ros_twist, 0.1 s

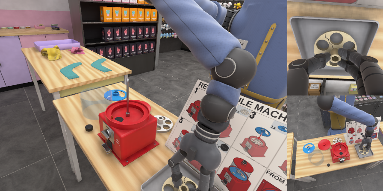R 755 217 785, 25 4 -97, -12 99 1, 14, tips 0 -21 176, 15 16 178, -15 16 178. Camera 1028 379 1243, -50 -72 -48, -84 55 4

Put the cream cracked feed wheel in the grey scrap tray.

twist: {linear: {x: 0.000, y: 0.000, z: 0.000}, angular: {x: 0.00, y: 0.00, z: 0.00}}
gripper: {position: 0.016}
thumb: {thumb_x: 0.000, thumb_y: -0.125, thumb_z: 0.038}
index: {index_x: 0.000, index_y: 0.094, index_z: 0.032}
middle: {middle_x: 0.000, middle_y: 0.108, middle_z: 0.039}
